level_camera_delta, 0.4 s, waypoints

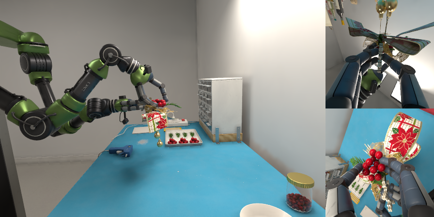R -31 90 663, 42 90 -11, -76 28 -59, 40, tips 0 -47 145, 12 9 146, -12 12 148. L -85 96 707, 81 -8 -58, 59 0 81, 3, tips 0 11 146, 12 -9 147, -12 -9 148. Camera 364, -1 17 99, 100 6 0

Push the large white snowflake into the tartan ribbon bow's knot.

R500500501500500500485t500509500i500496499m500490496 L500502499500501500497t500492497i500506497m500506497
